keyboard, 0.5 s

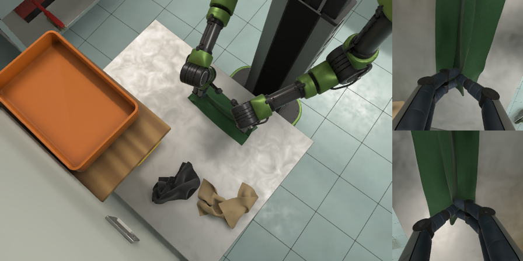R 19 1276 538, -7 99 -8, -66 -10 -75, 0, tips 0 -9 145, 12 2 147, -12 2 146. L 182 1276 398, -7 99 -8, 66 10 75, 0, tips 0 6 146, 12 -5 147, -12 -6 147. Base. Camera 2141, 0 96 28, 100 0 0

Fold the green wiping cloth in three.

R> a6 r11 s7 k1 j1 L> a6 r12 s7 k1 j1
